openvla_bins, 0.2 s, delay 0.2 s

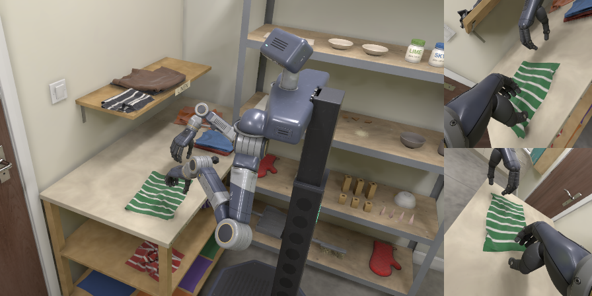R -177 48 1746, -12 88 45, -63 29 -73, 39, tips 15 20 124, 21 74 125, 4 74 126, -13 75 121, -28 77 109. L -173 161 1550, -16 80 58, 66 53 -54, 44, tips 15 -17 124, 21 -76 125, 4 -76 125, -13 -77 121, -28 -79 109. Base. Camera 1837, 7 -86 -50

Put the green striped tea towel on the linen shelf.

113 134 129 129 117 122 105 128 128 128 128 128 128 128 128 128 128 128 128 128 128 128 130 122 148 129 108 115 122 128 128 128 128 128 128 128 128 128 128 128 128 128 128 128 128 128 128
